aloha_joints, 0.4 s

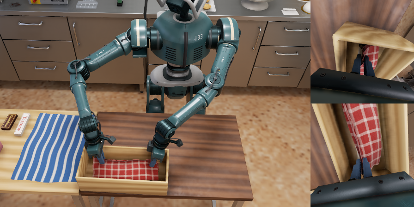R joints 66 61 -73 79 -94 72 -69, 528 -390 83, 16 16 -98, 98 -10 14, 7. L joints 78 -20 -90 31 -95 66 -46, 551 -170 82, 11 -26 -96, 98 -10 14, 10. Torso joints 471. Base. Camera 1245 -200 1171, -69 4 -72, 5 100 1
[1.356, -0.347, -1.574, 0.544, -1.657, 1.159, -0.811, 0.09, 1.146, 1.065, -1.273, 1.383, -1.647, 1.262, -1.208, 0.07, 0.471, 0.000, 0.000, 0.000]

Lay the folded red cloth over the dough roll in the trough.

[1.373, -0.358, -1.547, 0.519, -1.618, 1.224, -0.830, 0.26, 1.172, 1.064, -1.268, 1.379, -1.618, 1.337, -1.205, 0.25, 0.472, 0.000, 0.000, 0.000]
